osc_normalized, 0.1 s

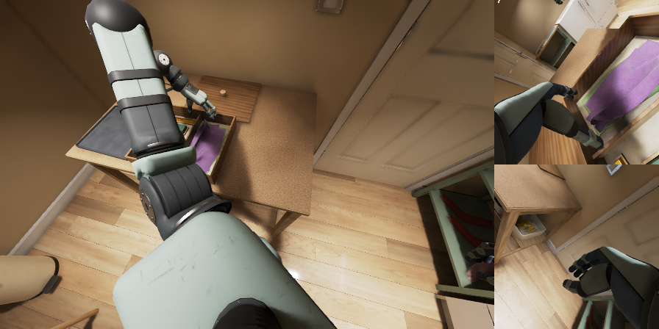R 439 -271 175, 0 1 -100, 72 70 1, 15, tips 13 26 104, 18 53 105, 3 54 105, -11 53 102. L 295 543 104, 0 0 -100, -56 83 0, 81, tips 13 10 103, 20 -89 104, 5 -89 105, -8 -34 55. Base. Head 48 60. Camera 97 51 567, 33 38 -86, 75 -67 0

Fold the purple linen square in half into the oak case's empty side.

[0.001, -0.002, -0.001, 0.000, 0.000, 0.000, 0.62, 0.000, 0.000, 0.000, 0.000, 0.000, 0.000, 0.000, 0.000, 0.000, 0.000, 0.000, 0.000, -0.003, 0.002, -0.018, -0.018, -0.021, 0.000, -0.81, -0.001, -0.021, -0.001, 0.000, 0.019, 0.000, 0.000, 0.022, -0.001, 0.000, 0.000, 0.000, 0.000, 0.000, 0.000, 0.000, 0.000]
